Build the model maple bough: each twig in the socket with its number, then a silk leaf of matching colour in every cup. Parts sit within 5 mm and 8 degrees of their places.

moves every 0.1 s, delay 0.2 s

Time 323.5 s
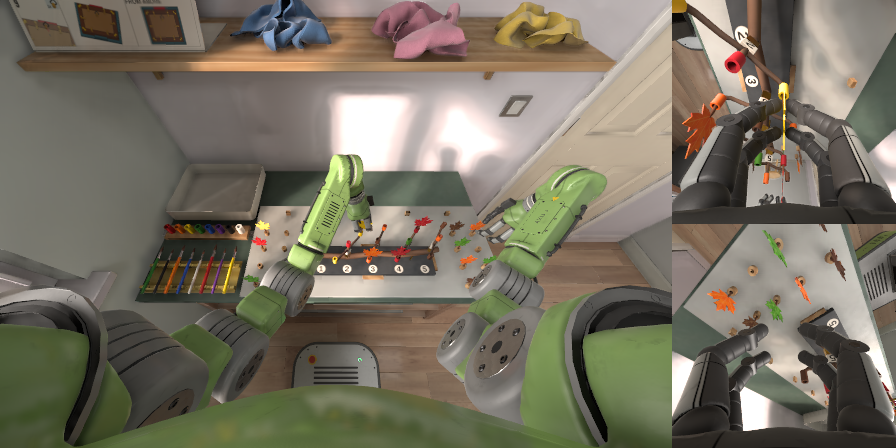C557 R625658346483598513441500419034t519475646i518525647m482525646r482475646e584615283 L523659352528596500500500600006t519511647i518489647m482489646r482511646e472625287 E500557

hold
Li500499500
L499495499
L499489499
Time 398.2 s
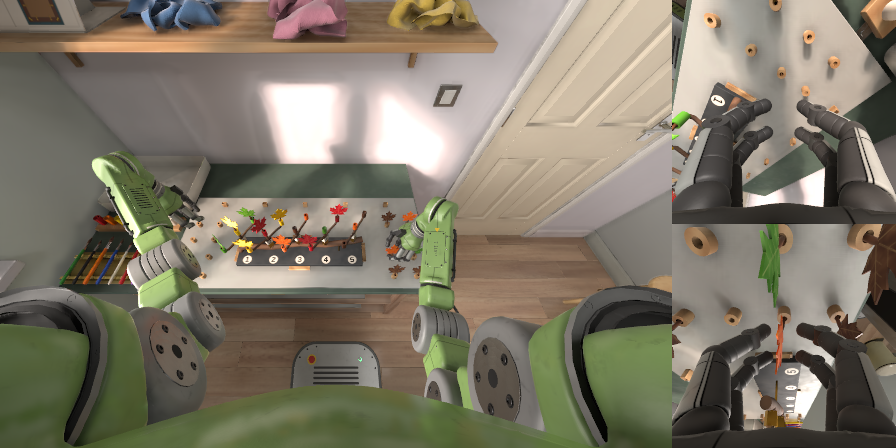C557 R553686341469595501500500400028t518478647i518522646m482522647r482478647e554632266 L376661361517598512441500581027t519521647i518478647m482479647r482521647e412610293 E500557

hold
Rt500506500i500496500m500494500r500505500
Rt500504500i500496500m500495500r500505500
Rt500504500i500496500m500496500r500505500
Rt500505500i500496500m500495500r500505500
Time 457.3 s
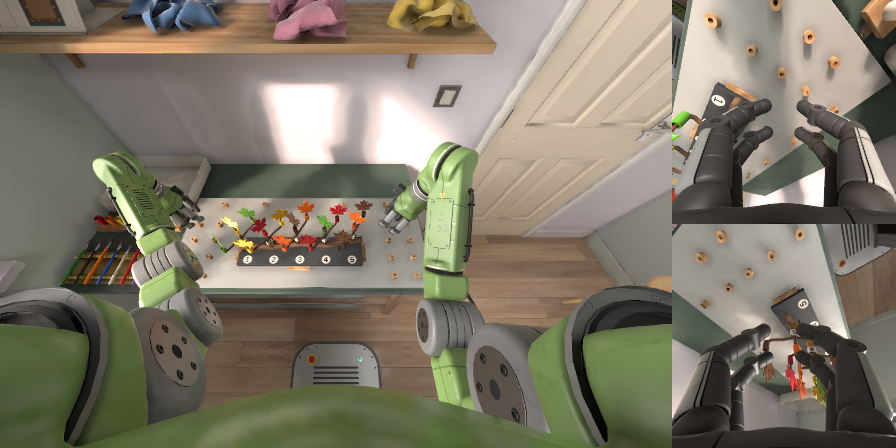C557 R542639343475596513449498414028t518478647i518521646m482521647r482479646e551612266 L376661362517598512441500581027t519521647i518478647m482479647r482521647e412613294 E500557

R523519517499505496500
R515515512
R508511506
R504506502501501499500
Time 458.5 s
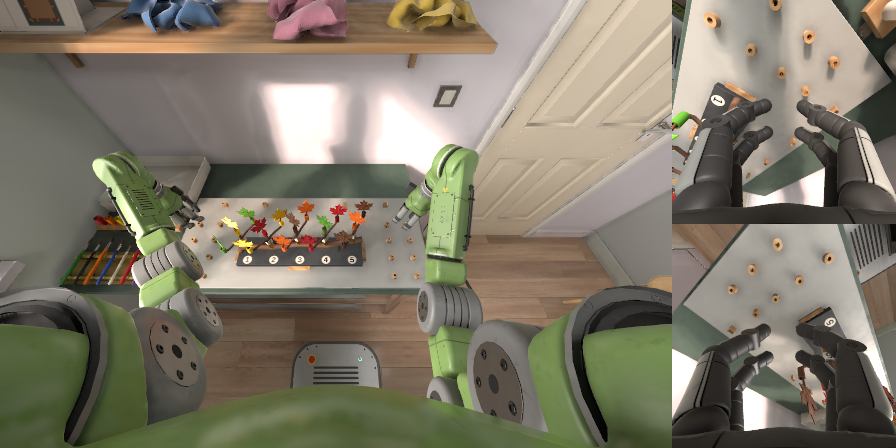C557 R554647352483598512443500418028t518478647i518521646m482521647r482479646e554615273 L376661361517598512441500581027t519521647i518478647m482479647r482521647e412613293 E500557

R473482510499484502500
R470487511499483503500
R469491511500482503500
R469495510500482503500
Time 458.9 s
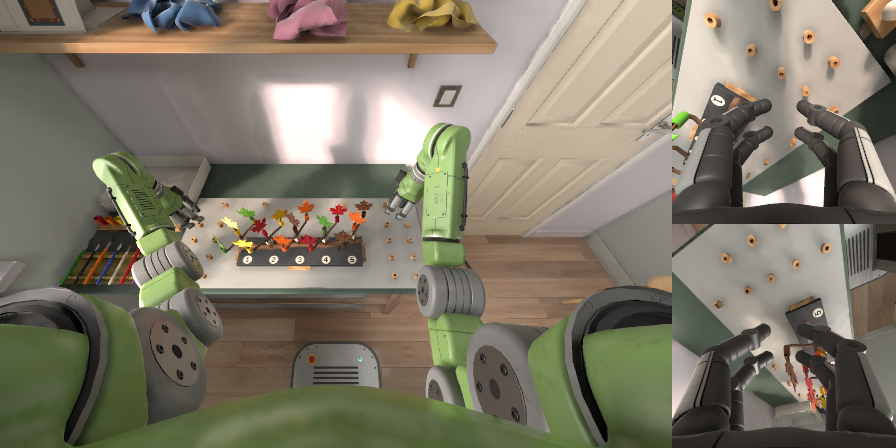C557 R544639356479598506462497407028t518478647i518521646m482521647r482479646e553607280 L376661361517598512441500581027t519521647i518478647m482479647r482521647e412613293 E500557

R468497511500483503500
R466501512500484504500
R466505512501486504500
R477512508501491503500
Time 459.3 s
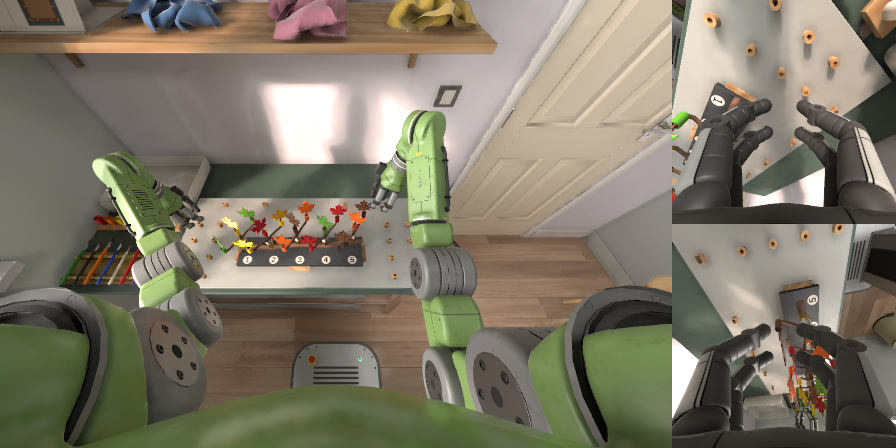C557 R530637361474597499487495401028t518478647i518521646m482521647r482479646e549602287 L376661361517598512441500581027t519521647i518478647m482479647r482521647e412613293 E500557

R490519503
R499519499501499501500
R502514498
R503507498
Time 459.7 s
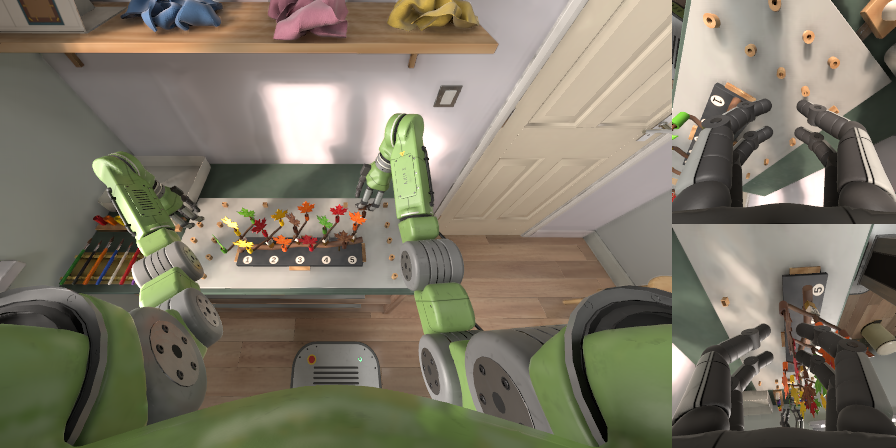C557 R522643364472596496498495400028t518478647i518521646m482521647r482479646e546604292 L376661361517598512441500581027t519521647i518478647m482479647r482521647e412613293 E500557

hold
R501500499
hold
Rt500504499i500498500m500497500r500502500
Rt500506499i500496500m500494500r500505500
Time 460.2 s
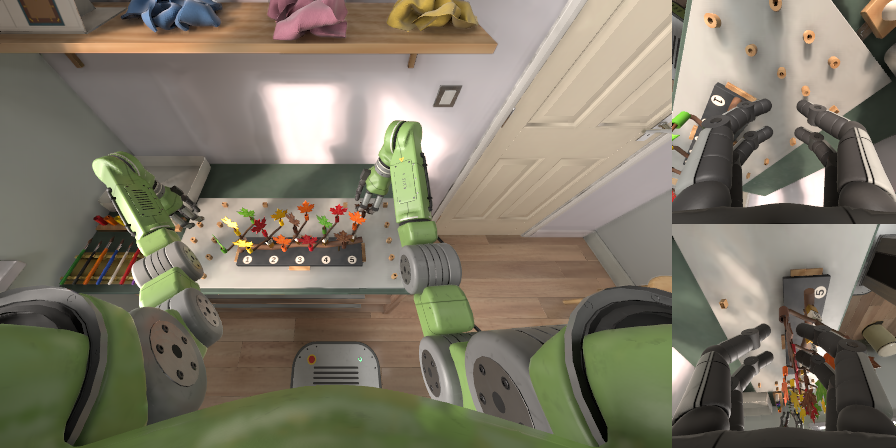C557 R522646364471596497499496400028t518478647i518521646m482521647r482479646e546607292 L376661361517598512441500581027t519521647i518478647m482479647r482521647e412613293 E500557

Rt500506500i500496500
Rt500505500i500496500m500494500r500505500
Rt500505500i500496500m500494500r500505500
Rt500505500i500496500m500494500r500505500
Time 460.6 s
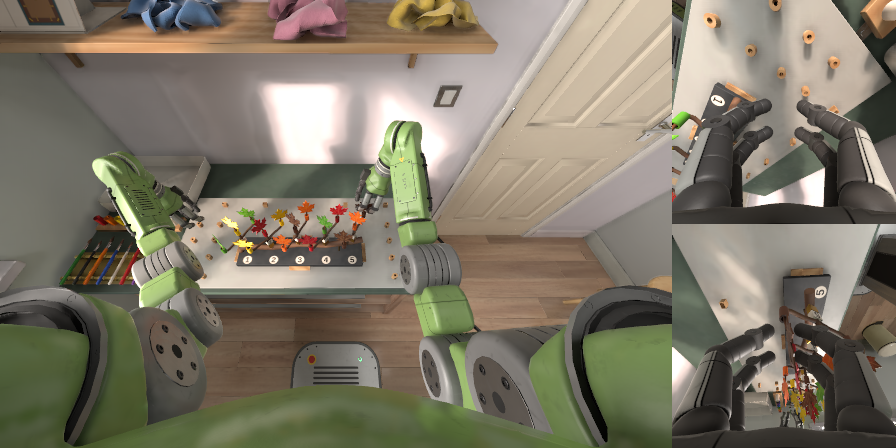C557 R522646364471596497499496400020t518483646i518519646m482517647r482482647e546607291 L376661361517598512441500581027t519521647i518478647m482479647r482521647e412613293 E500557

Rt500505500i500496500m500494500r500505500
Rt500505500i500496500m500494499r500505500
Rt500505500i500496500m500494500r500505500
Rt500505500i500496500m500495500r500505500
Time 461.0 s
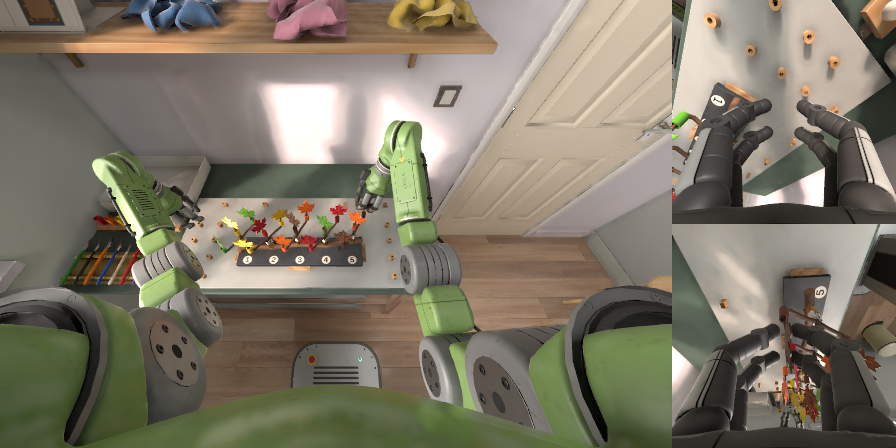C557 R522646364471596497499496400009t518489647i518514646m482511647r482487647e546607292 L376661361517598512441500581027t519521647i518478647m482479647r482521647e412613293 E500557

Rt500504500i500496500r500505500
Ri500496500m500499500r500501500
Rt500501500i500499500m500497499r500502499
R502498498501500502500t500504498i500495498m500492496r500507497
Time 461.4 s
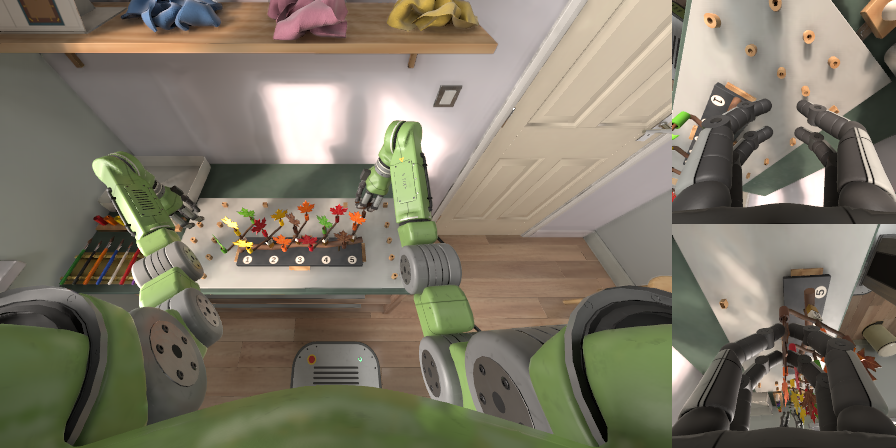C557 R522646364471596497499496400000t518494647i518510647m482506647r482491647e546607292 L376661361517598512441500581027t519521647i518478647m482479647r482521647e412613293 E500557

R504497497502500505500t500507496i500490495m500487494r500512494
R505497497503500507500
R505497497503500507500m500489495
R505499497502500507500e506502496
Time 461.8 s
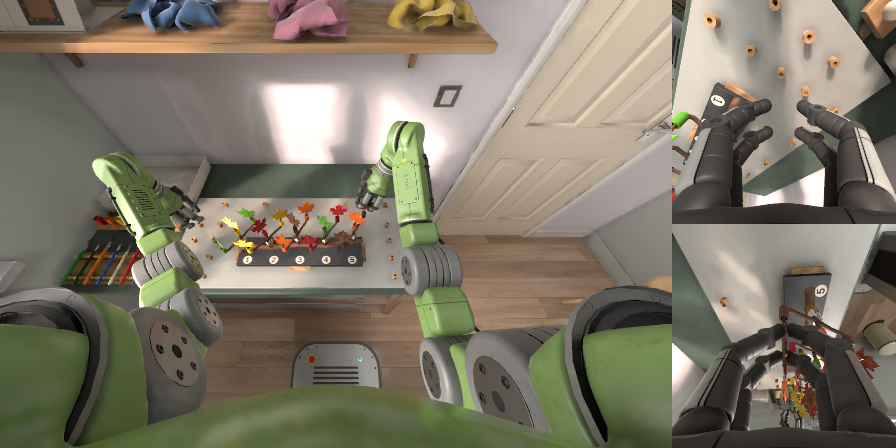C557 R523645364469595498499497400000t518496646i518509646m482505647r482492647e547607291 L376661361517598512441500581027t519521647i518478647m482479647r482521647e412613293 E500557

R505500498501500506500
R505502499500500505500
R504504499500500504500
hold
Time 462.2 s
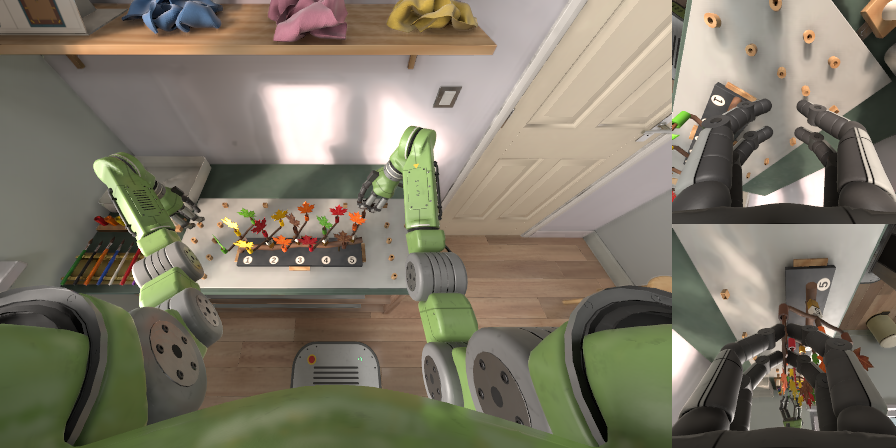C557 R524646363460591501499500400000t518496646i518509646m482505647r482492646e549610288 L376662361517598512441500581027t519521647i518478647m482479647r482521647e412614293 E500557

hold
hold
hold
Rt500505498i500494497m500492496r500508497
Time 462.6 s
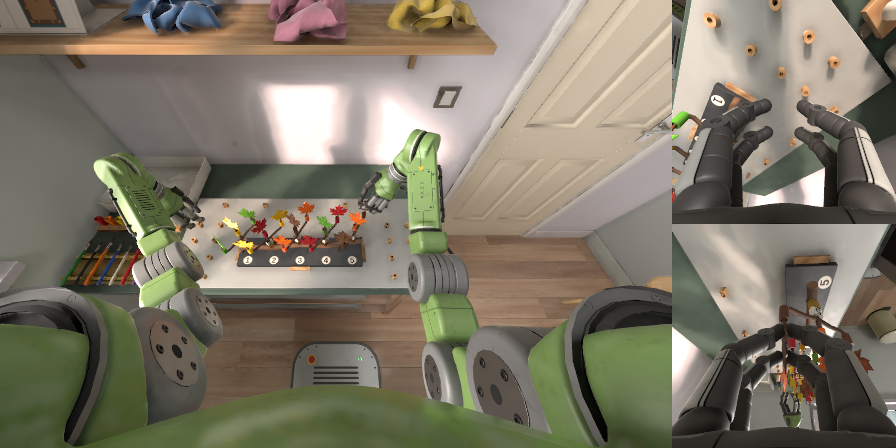C557 R524647363456590501499500400000t518496646i518509646m482505647r482492646e550611288 L376662361517598512441500581027t519521647i518478647m482479647r482521647e412614293 E500557

Rt500502499i500498499m500497499r500503499
Rt500499500i500501500m500501500r500499500
Rt500498500i500501500m500501500r500499500
Rt500498500i500502500m500502500r500498500
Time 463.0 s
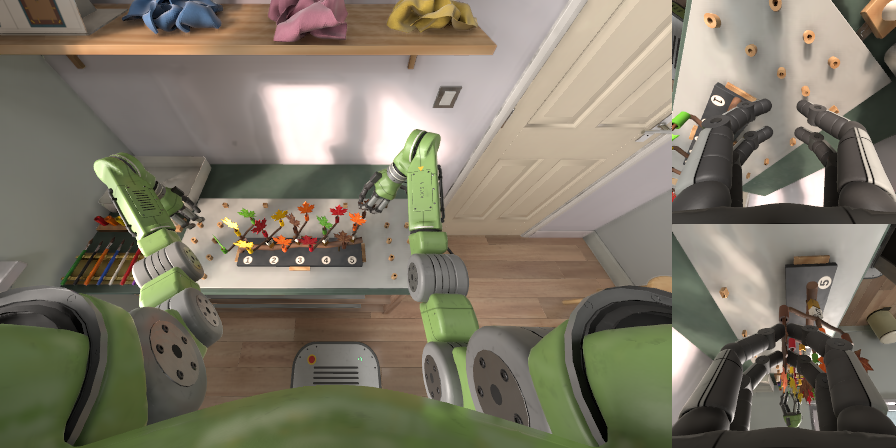C557 R524647363456590501499500400000t518496646i518509646m482506647r482492647e550611288 L376662361517598512441500581027t519521647i518478647m482479647r482521647e412614293 E500557

Rt500498500i500502500m500502500r500498500
Rt500494500i500506500m500507500r500494500
Rt500488500i500511500m500512499r500489499
Rt500487500i500511500m500513499
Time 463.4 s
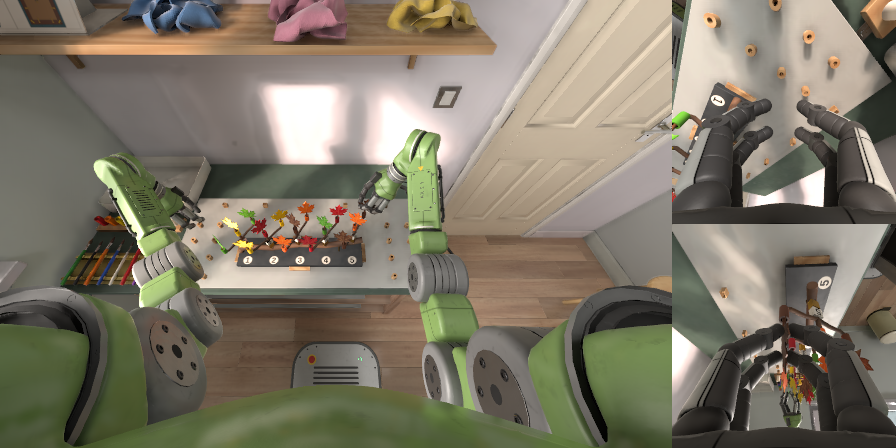C557 R524647363457590501499500400002t518493646i518511646m482508647r482490647e550611288 L376662361517598512441500581027t519521647i518478647m482479647r482521647e412614293 E500557

Ri500507500m500509500r500493500
Ri500502500
hold
R501498499r500499500
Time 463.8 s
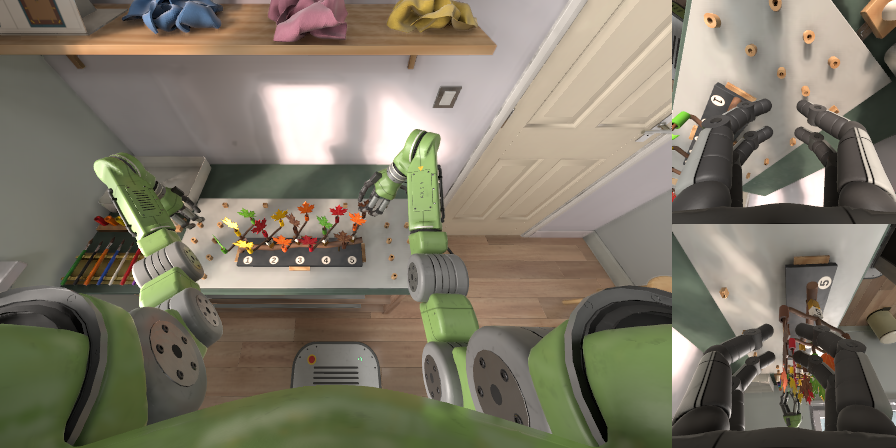C557 R524647363457590501499500400026t518480646i518522646m482520646r482480646e550611288 L376662361517598512441500581027t519521647i518478647m482479647r482521647e412614293 E500557

R501492499
R501484499
R500473499
R498463498500501500500
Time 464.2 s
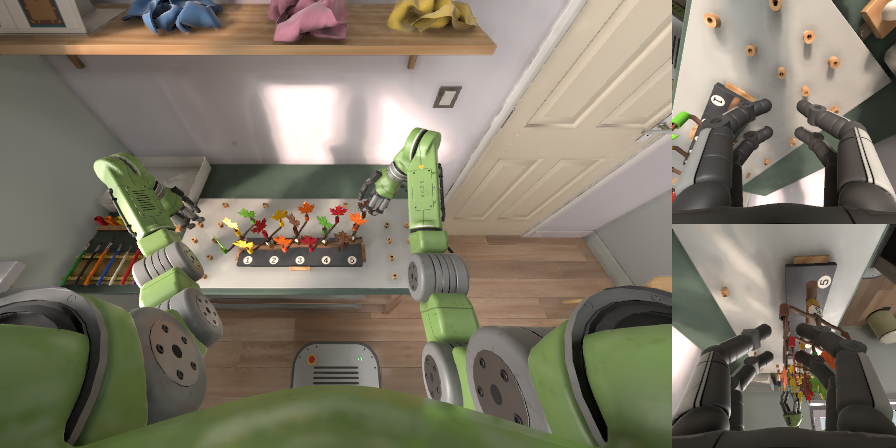C557 R524645363457590501499500400027t518479646i518522646m482521647r482479646e550610288 L376662361517598512441500581027t519521647i518478647m482479647r482521647e412614293 E500557

R490455497500503499500
R480453496499504499500
R468458494499504498500
R458466493500504498500
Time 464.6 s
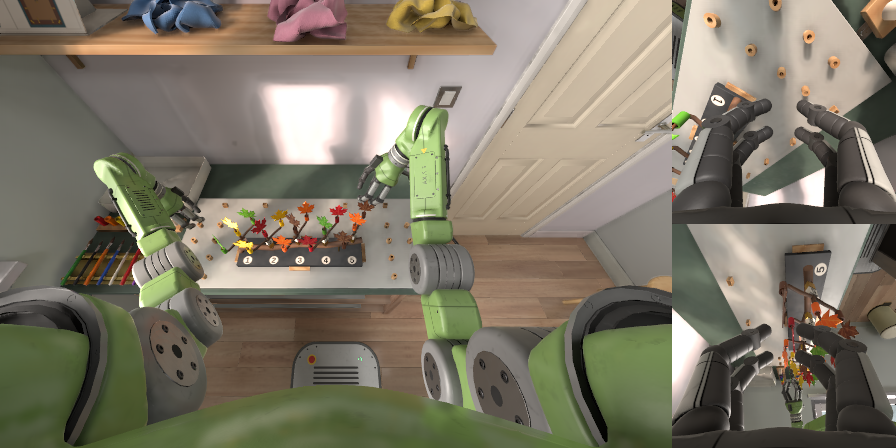C557 R521629363457590502496500400027t518479646i518522646m482521647r482479646e549603290 L376662361517598512441500581027t519521647i518478647m482479647r482521647e412614293 E500557

R452476492500505498500
R448483492500506498500
R446492491500506498500
R446497491500506498500
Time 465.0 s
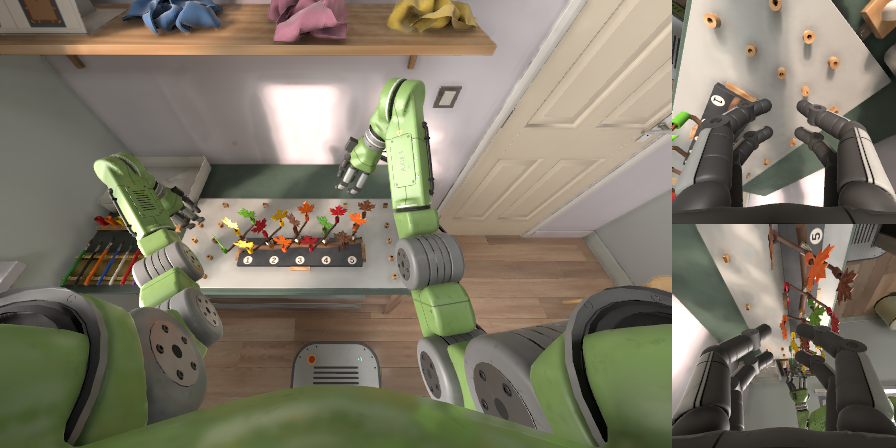C557 R504617361460592504489500401027t518479646i518522646m482521647r482479646e542597291 L376662361517598512441500581027t519521647i518478647m482479647r482521647e412614293 E500557

R446501491500506498500
R447503491500506498500
R447507491500507498500
R447509491500507498500
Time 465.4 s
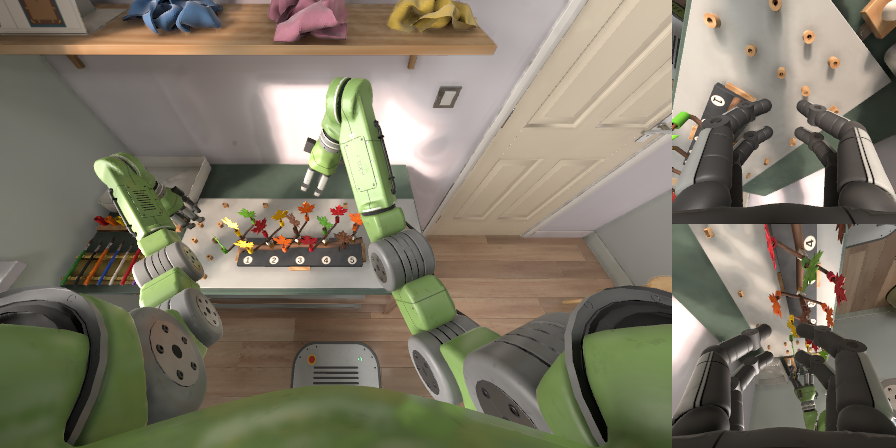C557 R481616358465593507480500402027t518479646i518522646m482521647r482479646e530598293 L376662361517598512441500581027t519521647i518478647m482479647r482521647e412614293 E500557

R447511491501507499500
R447513491501507499500
R448515491501506499500
R449516491501506498500
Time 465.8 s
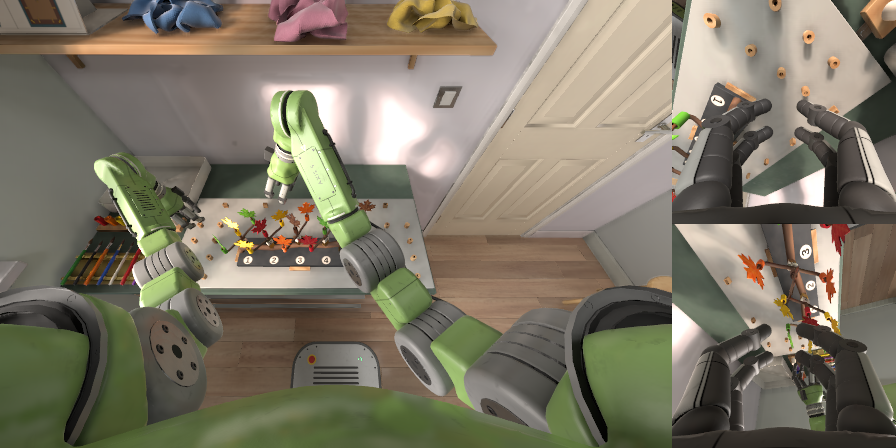C557 R458621355469594511471501404027t518479646i518522646m482521647r482479646e517601293 L376662361517598512441500581027t519521647i518478647m482479647r482521647e413614293 E500557

R450519492501506499500
R451521492501506499500
R452524492501505499500
R454526492501505499500e483496499 Le499493501
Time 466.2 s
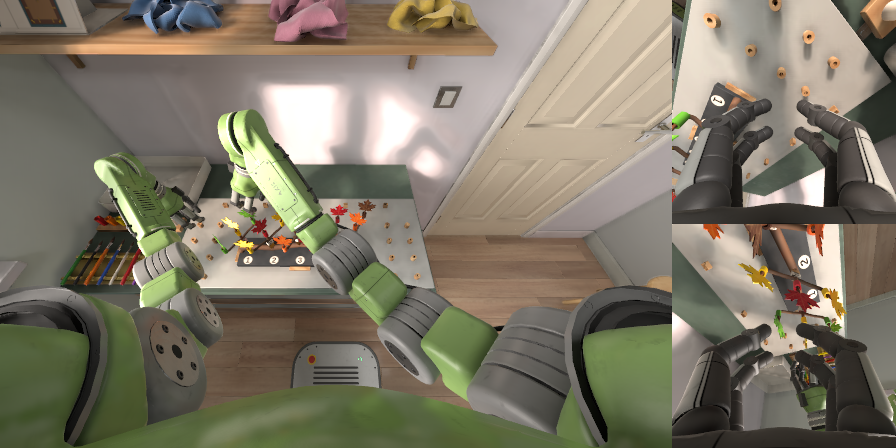C557 R437628352473595513463502407027t518479646i518522646m482521647r482479646e504600293 L376662361517598512441500581027t519521647i518478647m482479647r482521647e413614293 E500557

R458529493501504500500
R465531494501504500500
R479532496
R492531498
